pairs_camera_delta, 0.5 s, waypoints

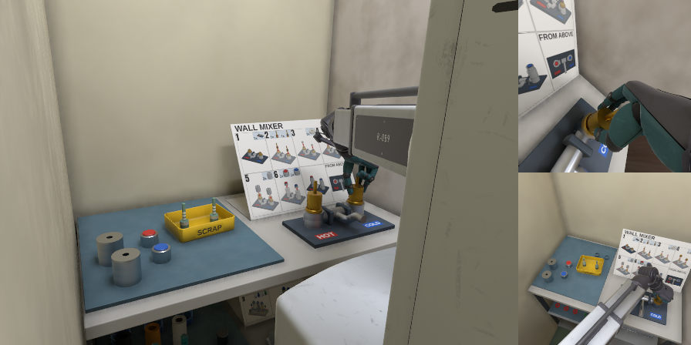R 284 47 1055, -2 96 29, 85 -14 52, 31, tips 12 24 121, 26 68 123, 6 71 123, -8 29 64, -17 31 56. Base. Camera 433, 2 -96 -28

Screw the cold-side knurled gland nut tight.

position x=+1 y=+0 z=+0 rotation rx=-1.1 ry=+27.9 rz=+7.9 grip=-16 thumb thumb_x=+12 thumb_y=+40 thumb_z=-20 index index_x=-5 index_y=-23 index_z=-7 middle middle_x=-1 middle_y=-24 middle_z=-10 ring ring_x=+0 ring_y=+0 ring_z=-2 little little_x=+1 little_y=+0 little_z=+1 | base forward=+0 left=+0 turn_left=+0.0
